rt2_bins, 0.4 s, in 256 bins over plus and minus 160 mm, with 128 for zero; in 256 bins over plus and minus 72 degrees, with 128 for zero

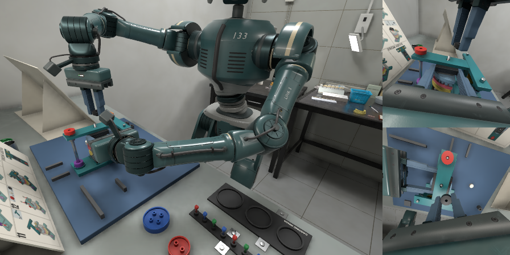R 498 -190 1025, -1 0 -100, 35 -94 -1, 24. L 523 -145 966, -13 -98 -18, -99 13 -1, 51. Base. Camera 759 342 1249, -72 -52 -46, -60 80 3

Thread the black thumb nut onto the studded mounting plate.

0 140 138 124 128 128 144 252 128 128 128 128 128 128 158 128 128 128
